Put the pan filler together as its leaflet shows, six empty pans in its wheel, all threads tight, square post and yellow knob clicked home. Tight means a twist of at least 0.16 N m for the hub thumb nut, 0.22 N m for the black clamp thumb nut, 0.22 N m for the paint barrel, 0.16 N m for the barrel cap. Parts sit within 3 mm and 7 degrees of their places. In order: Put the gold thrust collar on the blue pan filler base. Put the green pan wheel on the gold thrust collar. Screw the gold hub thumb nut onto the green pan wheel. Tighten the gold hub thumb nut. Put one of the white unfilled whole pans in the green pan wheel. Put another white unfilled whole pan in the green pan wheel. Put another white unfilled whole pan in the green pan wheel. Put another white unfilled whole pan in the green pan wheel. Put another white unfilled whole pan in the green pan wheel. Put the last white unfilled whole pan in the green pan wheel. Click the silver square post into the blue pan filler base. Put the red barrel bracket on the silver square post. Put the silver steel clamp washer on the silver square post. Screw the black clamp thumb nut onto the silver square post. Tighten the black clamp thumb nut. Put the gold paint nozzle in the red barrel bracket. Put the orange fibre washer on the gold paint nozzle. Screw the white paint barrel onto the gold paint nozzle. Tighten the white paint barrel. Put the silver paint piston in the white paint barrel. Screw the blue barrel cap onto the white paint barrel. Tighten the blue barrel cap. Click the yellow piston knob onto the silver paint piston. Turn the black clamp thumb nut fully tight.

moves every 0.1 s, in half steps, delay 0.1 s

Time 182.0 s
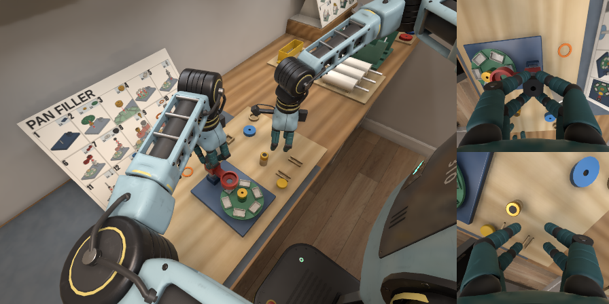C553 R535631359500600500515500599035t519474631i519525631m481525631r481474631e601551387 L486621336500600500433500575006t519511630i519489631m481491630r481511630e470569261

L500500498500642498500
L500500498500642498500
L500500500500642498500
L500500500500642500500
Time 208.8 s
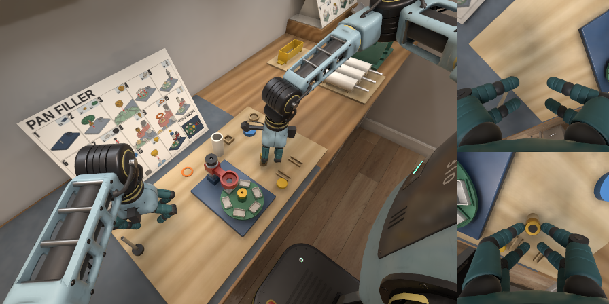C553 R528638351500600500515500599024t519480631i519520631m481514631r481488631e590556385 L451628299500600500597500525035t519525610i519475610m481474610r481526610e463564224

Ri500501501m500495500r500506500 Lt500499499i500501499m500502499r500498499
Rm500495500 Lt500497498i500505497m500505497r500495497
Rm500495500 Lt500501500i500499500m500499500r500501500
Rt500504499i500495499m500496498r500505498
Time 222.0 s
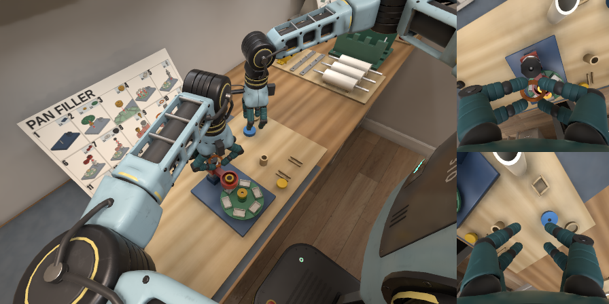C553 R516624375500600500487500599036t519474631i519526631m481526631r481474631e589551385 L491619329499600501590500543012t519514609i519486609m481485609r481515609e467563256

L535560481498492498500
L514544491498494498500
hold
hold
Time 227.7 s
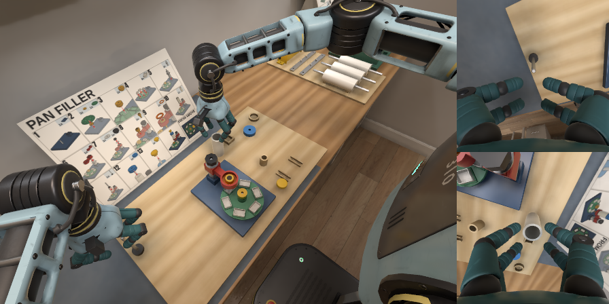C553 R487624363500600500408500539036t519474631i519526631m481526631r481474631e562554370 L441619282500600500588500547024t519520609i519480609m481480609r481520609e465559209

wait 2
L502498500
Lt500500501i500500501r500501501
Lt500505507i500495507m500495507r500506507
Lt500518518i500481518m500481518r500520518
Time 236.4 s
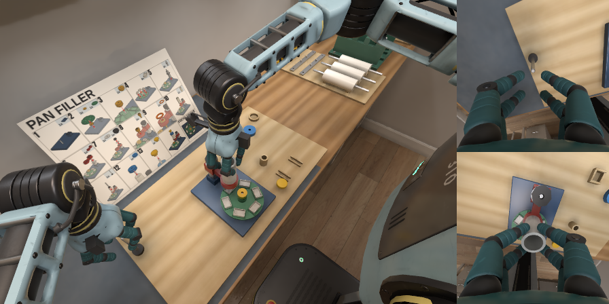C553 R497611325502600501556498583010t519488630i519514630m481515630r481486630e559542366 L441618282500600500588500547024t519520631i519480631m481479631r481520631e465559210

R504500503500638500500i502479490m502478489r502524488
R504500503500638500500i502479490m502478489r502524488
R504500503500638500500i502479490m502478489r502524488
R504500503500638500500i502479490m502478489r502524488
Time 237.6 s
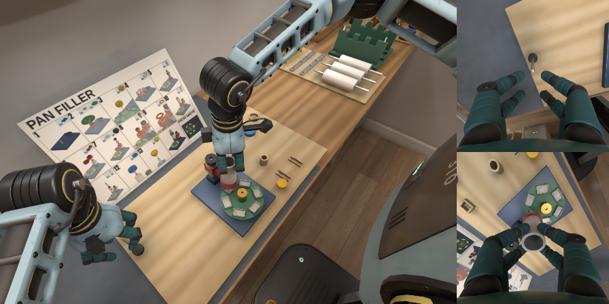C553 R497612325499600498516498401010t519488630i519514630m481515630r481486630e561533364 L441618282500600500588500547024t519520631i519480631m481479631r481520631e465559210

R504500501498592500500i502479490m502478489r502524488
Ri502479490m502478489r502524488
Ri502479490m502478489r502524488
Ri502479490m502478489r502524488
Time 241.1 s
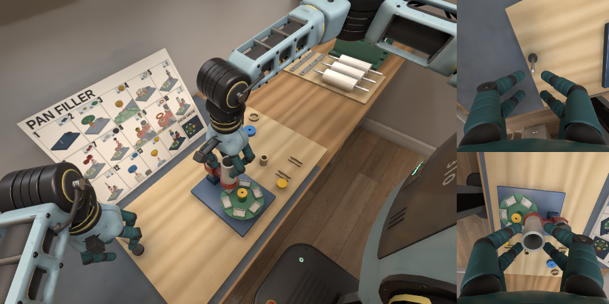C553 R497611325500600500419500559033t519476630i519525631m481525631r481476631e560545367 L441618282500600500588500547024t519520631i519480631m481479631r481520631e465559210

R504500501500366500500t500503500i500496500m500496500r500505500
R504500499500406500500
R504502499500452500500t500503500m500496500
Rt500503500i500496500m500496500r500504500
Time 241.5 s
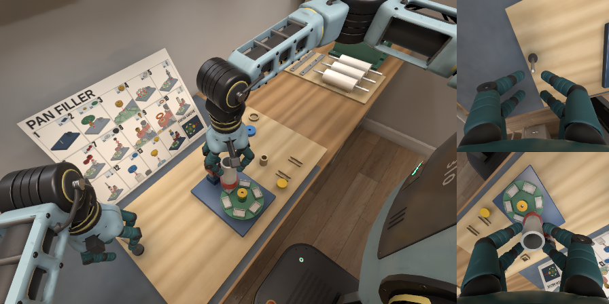C553 R497611325500600500403500474028t519478630i519522631m481522631r481479631e560547368 L441618282500600500588500547024t519520631i519480631m481479631r481520631e465559210

Rt500503501i500496501m500496501r500504501
Rt500503501m500496501r500504501
Rt500504500i500496500m500496500r500501500
Rt500505500i500495500m500499500
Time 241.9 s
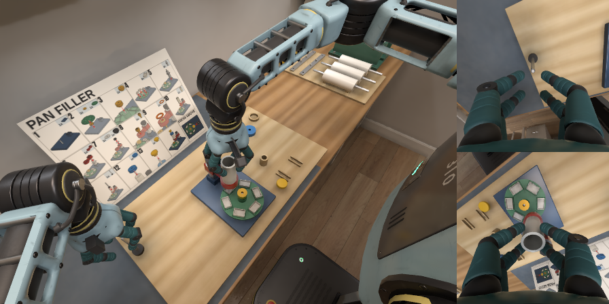C553 R497611325500600500405500468022t519481631i519519631m481519631r481482631e560547368 L441618282500600500588500547024t519520631i519480631m481479631r481520631e465559210

Rt500505500i500495500r500499499
Rt500505500i500499500
R502498500500508500500t500504498i500492497m500490497r500510497
R502500500500548500500t500508496i500485494m500483494r500517494
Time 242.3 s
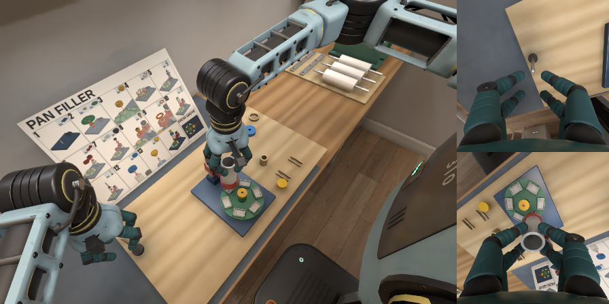C553 R497611325500600500405500468014t519485632i519516632m481518632r481482631e560547368 L441618282500600500588500547024t519520631i519480631m481479631r481520631e465559210

R502500500500594500500t500510495i500482492m500480492r500519493e500488498
R502500500500626500500i500484493m500482492r500517493
R502498500500638500500t499510496i500482492m500481491r500519492
R502498500500642502500t499512495i500480490m500478490r500521490
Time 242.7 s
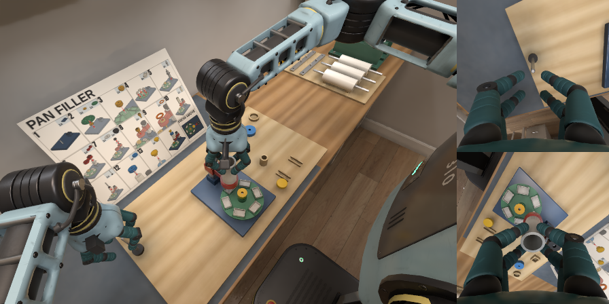C553 R497612325500600500401500512010t519487630i519513631m481515631r481485631e560546367 L441619282500600500588500547024t519520631i519480631m481479631r481520631e465559210

R502498500500644502500t499513494i500478489m500477489r500523489
R502498500500644500500
R502498500500642500500
R504498501500642500500m500477488
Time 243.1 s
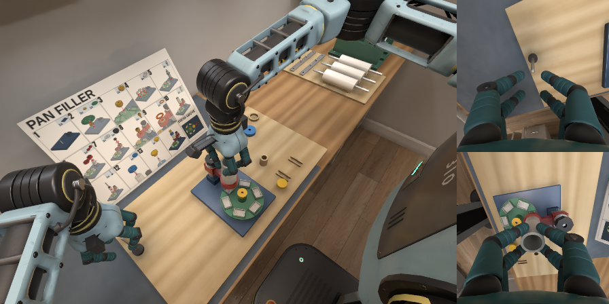C553 R497612325500600500444500583009t519487630i519513630m481515631r481485631e560545367 L441618282500600500588500547024t519520631i519480631m481479631r481520631e465559210

R504498501500642500500
R504498501500644500500
R504498501500644500500e499484496
R504498501500642500500
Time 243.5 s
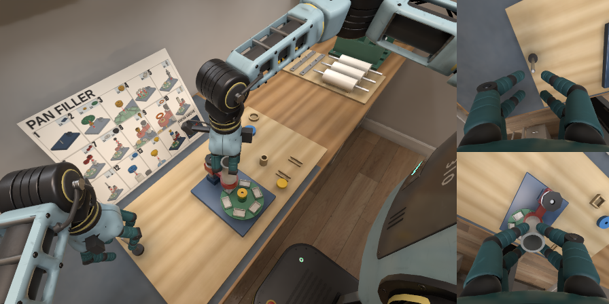C553 R497612325500600500527500596009t519487630i519513630m481515631r481485631e560543367 L441618282500600500588500547024t519520631i519480631m481479631r481520631e465559210

R504498501502642500500
R504498501502642500500
R504498501500644500500
R504498501500644500500
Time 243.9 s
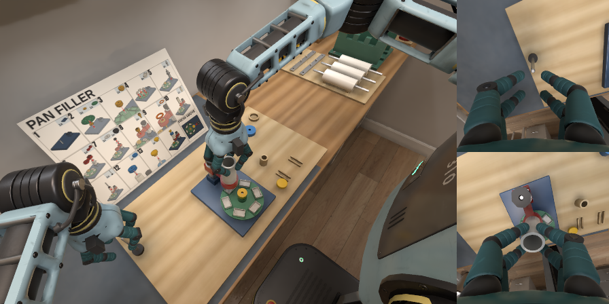C553 R497612325500600500591500542009t519487630i519513630m481515631r481485631e560541366 L441618282500600500588500547024t519520631i519480631m481479631r481520631e465559210

R504498501500644500500
R504498501500642500500e498480491
R504498501500642500500
R504498501500642500500
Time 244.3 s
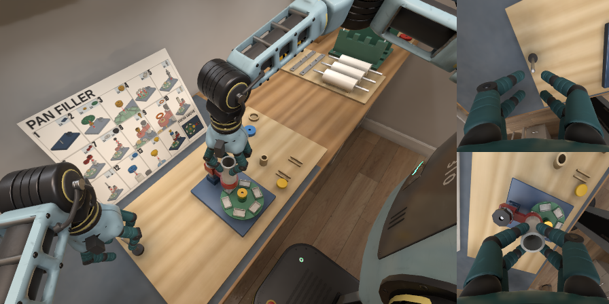C553 R497612325500600500591500458009t519487630i519513630m481515631r481485631e560538366 L441618282500600500588500547024t519520631i519480631m481479631r481520631e465559210

R504498499500642500500
R504498499500642500500
R504498501500644500500
R502498500500644500500
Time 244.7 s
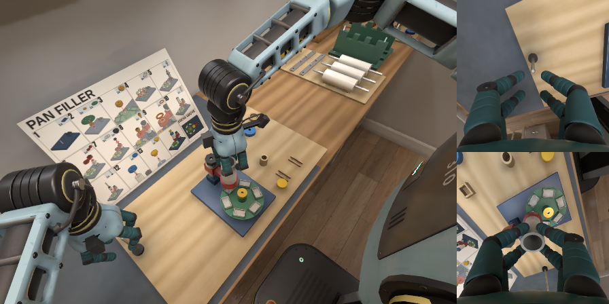C553 R497612325499600500528500404009t519487630i519513630m481515631r481485631e560535364 L441618282500600500588500547024t519520631i519480631m481479631r481520631e465559210

R502498500500636500500
R502498500500594500500
R504498501498548500500
hold
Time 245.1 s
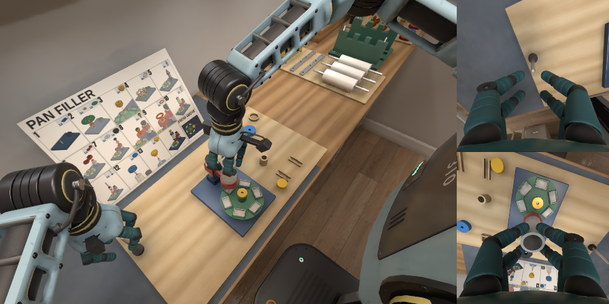C553 R497612325500600500451500413009t519487630i519513630m481515631r481485631e560531362 L441618282500600500588500547024t519520631i519480631m481479631r481520631e465559210

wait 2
R504496501500500500500t499509496i500483492m500482492r500517493
Rt500503499i500494498m500494498r500506498
Rt500499500i500501500m500501500r500499500
R504496501500492500500t500497500i500503500m500503500r500497500
R504496501500452500500t500495500i500504500m500504500r500495500
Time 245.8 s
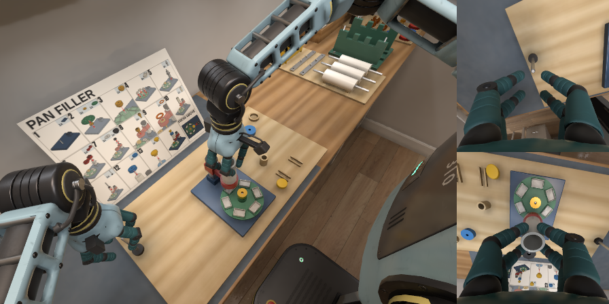C553 R497612325500600500446500416012t519486630i519514631m481516631r481484631e560531362 L441618282500600500588500547024t519520631i519480631m481479631r481520631e465559210

R504496501500406500500t499491501i500509500m500507500r500491500
R502498500500374500500i500510500m500508500
R502498500500362500500i500506500r500496500
R502500500500358500500i500502500m500501500e497516504
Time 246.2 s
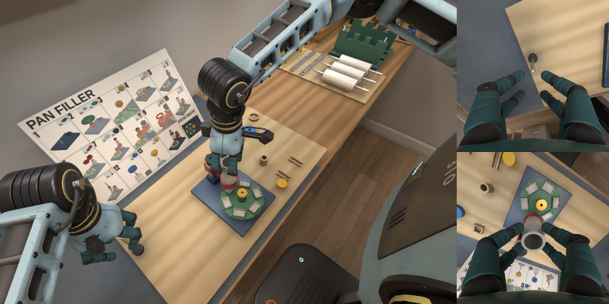C553 R497611325500600500487500401029t519478631i519522631m481523631r481477631e560533363 L441618282500600500588500547024t519520631i519480631m481479631r481520631e465559210

R502500500500358502500
R502500500500358502500i500499500
R502498500500358502500
R502498500502358500500
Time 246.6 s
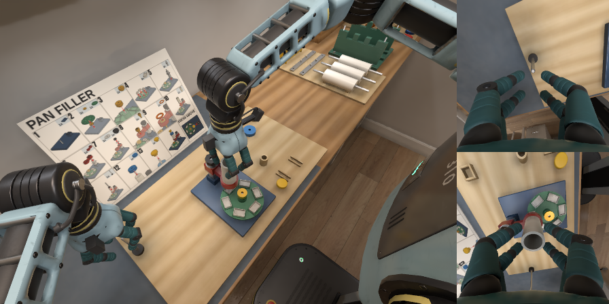C553 R497611325500600500567500425032t518476631i519525631m481524631r481475631e560536365 L441618282500600500588500547024t519520631i519480631m481479631r481520631e465559210

R502500500502358500500
R502500500500358500500
R502498500500356502500
R502498500500356502500
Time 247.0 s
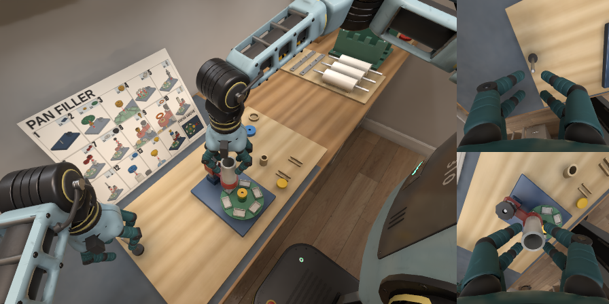C553 R497611325500600500600500491032t518476631i519524631m481524631r481475631e560540366 L441618282500600500588500547024t519520631i519480631m481479631r481520631e465559210

R504498501500358502500
R504500499500358500500
R502500498500358500500e498508500
R502500498500358500500
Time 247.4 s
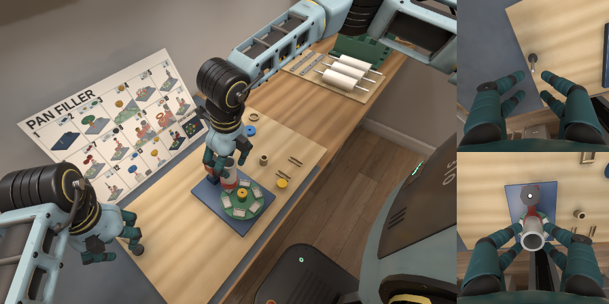C553 R497611325500600500563500578032t518476631i519524631m481524631r481475631e560542367 L441618282500600500588500547024t519520631i519480631m481479631r481520631e465559210

R502498498500358502500
R504498499500358502500
R504498501500356500500
R504500501500356500500
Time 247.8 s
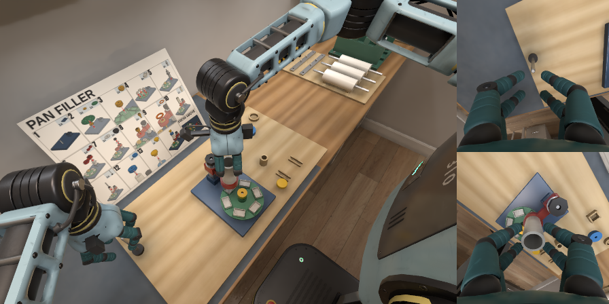C553 R497611325500600500482500598032t518476631i519524631m481524631r481475631e560544367 L441618282500600500588500547024t519520631i519480631m481479631r481520631e465559210

R502500498500358500500
R502500498500358500500
R504498499500358500500
R504498501500358500500
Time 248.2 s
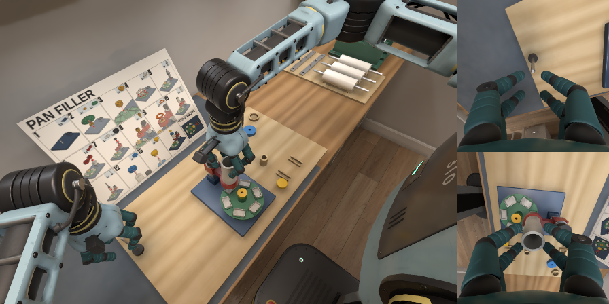C553 R497611325500600500413500550032t518476631i519524631m481524631r481475631e560546367 L441618282500600500588500547024t519520631i519480631m481479631r481520631e465559210

R504498501500366500500t500505500i500495500m500494500r500505500
R504500501500406500500e500502500
R504502499500450500500t500505500i500495500m500494500r500505500
Rt500505500i500495500m500494500r500505500
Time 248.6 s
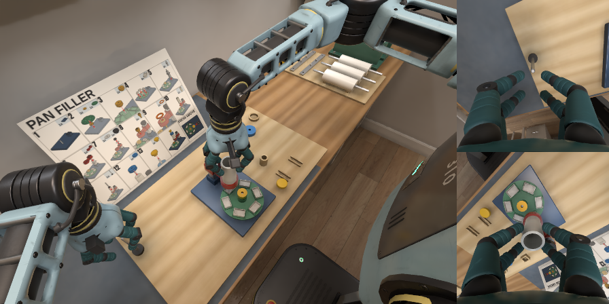C553 R497611325500600500402500480027t518479631i519522631m481522631r481478631e560547368 L441618282500600500588500547024t519520631i519480631m481479631r481520631e465559210

Rt500505500i500495500m500494500r500505500
Rt500505500i500495500m500499500r500505500
Rt500500499i500495500m500500499r500499500
R502500500t500504498i500495498m500492497r500505498
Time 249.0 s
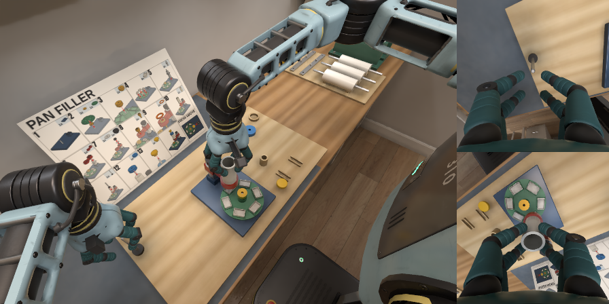C553 R497612325500600500406500467015t518484631i519516632m481518632r481482631e560547368 L441618282500600500588500547024t519520631i519480631m481479631r481520631e465559210

R502500500t500510496i500486494m500482493r500514494
Rt500513495i500483492m500479492r500519492
R504498501500508500500
R504498501500548500500t500510496
R502498500500594500500m500482493r500516494
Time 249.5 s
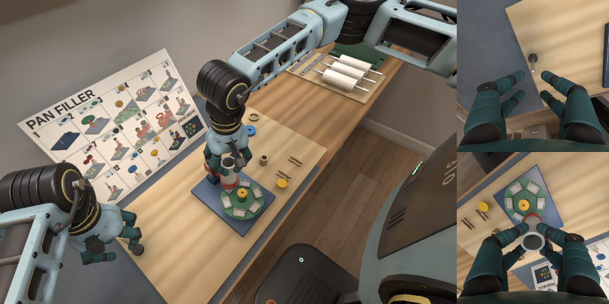C553 R497612325500600500405500468010t519487630i519513630m481515631r481484630e560547367 L441619282500600500588500547024t519520631i519480631m481479631r481520631e465559210

R502500500500628500500
R502500500500640502500t499511495i500483492m500480491r500518492
R504498501500642502500t499512495i500481491m500478490r500521491e498490498
R504498501500642502500t499514494i500479489m500475488r500523489
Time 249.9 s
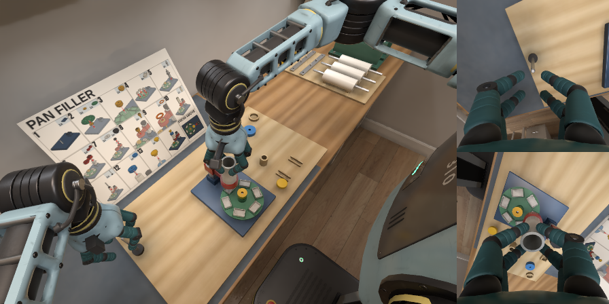C553 R497612325500600500405500532009t519487630i519512630m481515631r481484630e560547367 L441618282500600500588500547024t519520631i519480631m481479631r481520631e465559210

R502498500500642500500
R502498500500644500500
R504498501500644500500
R504498501500644502500e500488498
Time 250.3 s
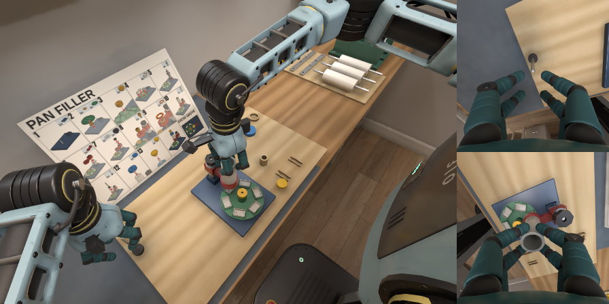C553 R497612325500600500463500593008t519488630i519512630m481515631r481485630e560545367 L441618282500600500588500547024t519520631i519480631m481479631r481520631e465559210

R504498501500642502500
R504498501500642502500
R504498501500642500500
R504498501500644500500
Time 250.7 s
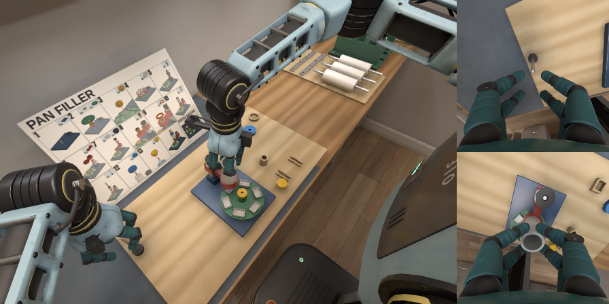C553 R497612325500600500547500588008t519488630i519512630m481515631r481485630e560543367 L441618282500600500588500547024t519520631i519480631m481479631r481520631e465559210

R504498501500644500500
R504498501500644500500e497482493
R504498501500642500500
R504498501500642500500
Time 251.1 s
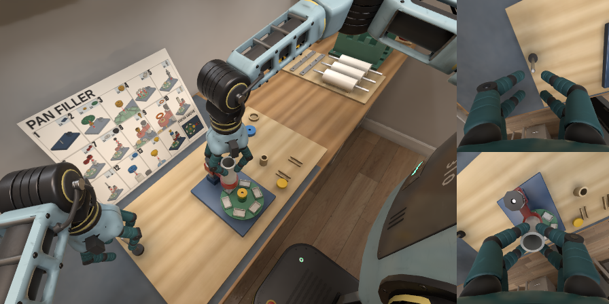C553 R497612325500600500598500521008t519488630i519512630m481515631r481485630e560541366 L441618282500600500588500547024t519520631i519480631m481479631r481520631e465559210

R504498501502642500500
R504498501500644500500
R504498501500644500500
R504498501500642500500
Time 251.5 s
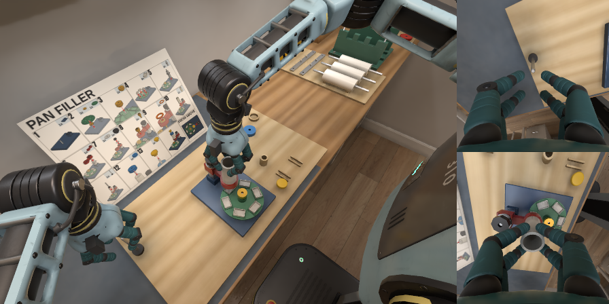C553 R497612325500600500580500440008t519488630i519512630m481515631r481485630e560538365 L441618282500600500588500547024t519520631i519480631m481479631r481520631e465559210

R504498501500642498500
R502498500500642498500
R504498501500644500500e495476485
R504498501500636500500
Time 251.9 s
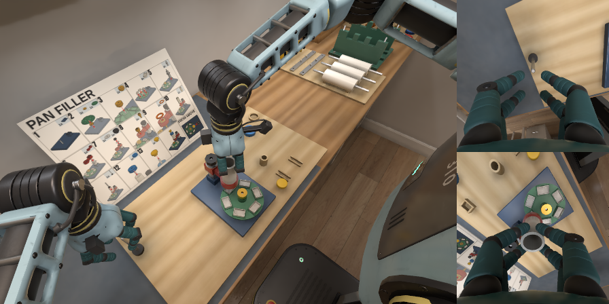C553 R497612325500600500506500400008t519488630i519512630m481515631r481485630e560535364 L441618282500600500588500547024t519520631i519480631m481479631r481520631e465559210

R504498501500596500500
hold
hold
hold
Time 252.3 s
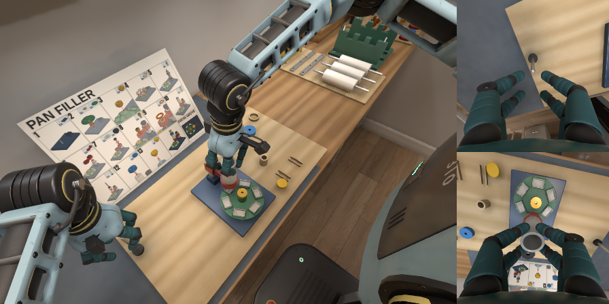C553 R497612325500600500448500415008t519488630i519512630m481515631r481485630e560532362 L441618282500600500588500547024t519520631i519480631m481479631r481520631e465559210

hold
Rt499512495i500480490m500476489r500522490
R504496499t499507497i500487494m500483493r500515494
Rt499496500i500501499m500498498r500502499
R504496501500494500500t499489502i500511501m500508500r500492501
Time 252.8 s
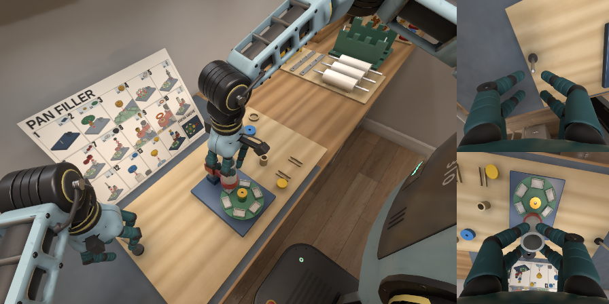C553 R497612325500600500445500416008t519488630i519512630m481515631r481485630e560532362 L441618282500600500588500547024t519520631i519480631m481479631r481520631e465559210

R504496503500456500500t499488501i500512501m500509500r500491500
R504496501500412500500t499489501i500512501m500509500r500491500
R502498500500380500500t500496500i500506500m500504500r500496500
R502498500500368500500t501500500i500501500
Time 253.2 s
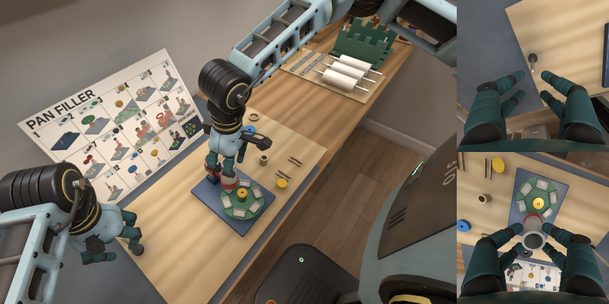C553 R497612325500600500458500409029t518477631i519522631m481522631r481478631e560533363 L441618282500600500588500547024t519520631i519480631m481479631r481520631e465559210

R502500502500366500500t500502500
R502498500500366500500m500499500r500501500
R502500500500366500500
R502498500500366502500
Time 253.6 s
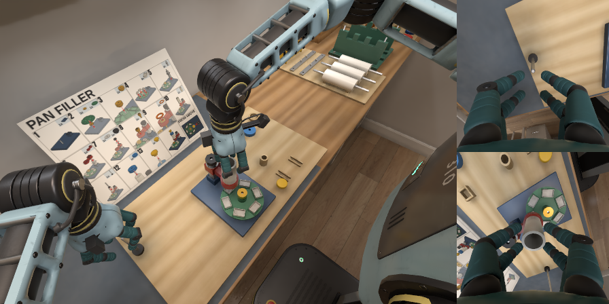C553 R497612325500600500544500410033t518476631i519525631m481525631r481475631e560536365 L441618282500600500588500547024t519520631i519480631m481479631r481520631e465559210

R502500500500366502500
R502498500500366502500
R502500500502366500500e500510502
R502500500500366500500
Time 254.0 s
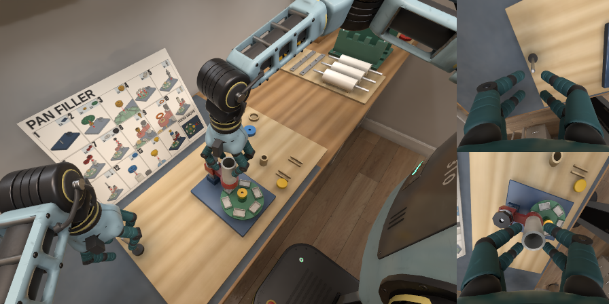C553 R497612326500600500595500470032t518476631i519524631m481524631r481476631e560540366 L441618282500600500588500547024t519520631i519480631m481479631r481520631e465559210

R502498500500366502500
R502498500500366502500
R504500499500366502500
R502500498500366500500
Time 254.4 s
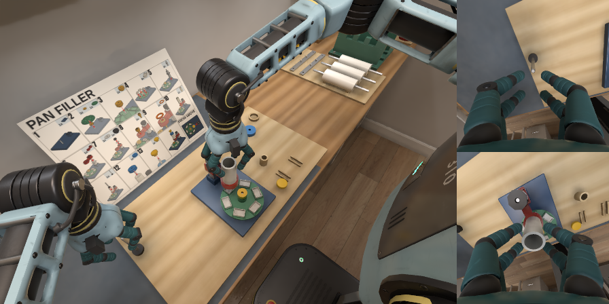C553 R497612326500600500587500549032t518476631i519524631m481524631r481476631e560542366 L441618282500600500588500547024t519520631i519480631m481479631r481520631e465559210

R502500498500366500500
R502498498500374500500t500505500i500495500m500495500r500504500
R502500498500412502500
R504500501500454502500t500505500m500495500r500504500
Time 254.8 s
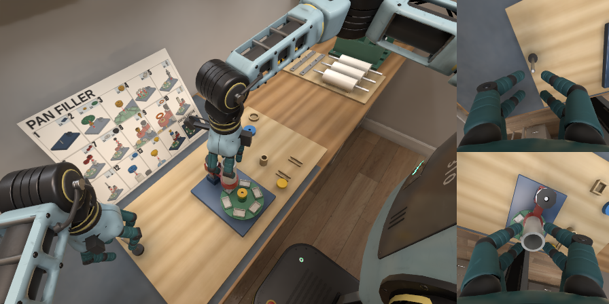C553 R497612325500600500526500597030t518477631i519523631m481523631r481477631e560544367 L441618282500600500588500547024t519520631i519480631m481479631r481520631e465559210

Rt500505500i500496500m500495500r500504500
Rt500505500i500496500m500495500r500504500
R502500500t500505500i500496500m500498500r500504500
Rt500499500i500496500m500501500r500499500
